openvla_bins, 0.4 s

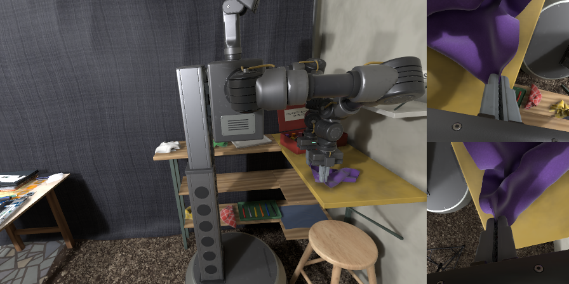R 446 148 893, 9 93 36, 99 -7 -8, 3. L 450 92 1028, 8 93 36, -100 9 1, 2. Base. Camera 548, -8 -93 -36

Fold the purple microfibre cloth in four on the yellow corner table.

133 108 103 128 121 125 5 133 104 114 128 131 129 7 128 128 128
